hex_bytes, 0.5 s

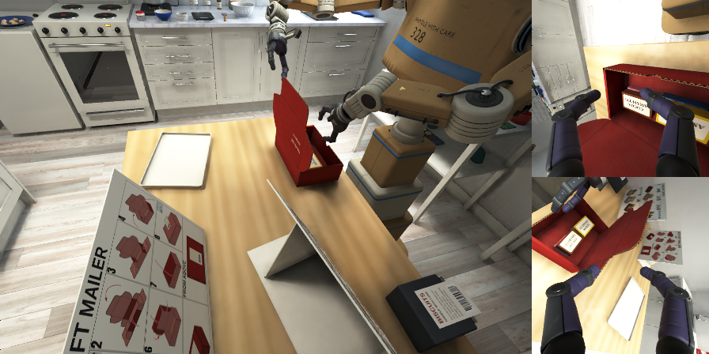R 66 343 868, 5 54 -84, -55 -69 -47, 60, tips 0 -39 146, 0 38 147. L 240 497 774, -18 76 62, 22 64 -73, 59, tips 0 38 146, 0 -37 147. Base. Camera 1465, 5 70 71, 100 -6 0

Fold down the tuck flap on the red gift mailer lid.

87B83495D80080080087580080080080080080080388C891800800800878800800800800800800800800800
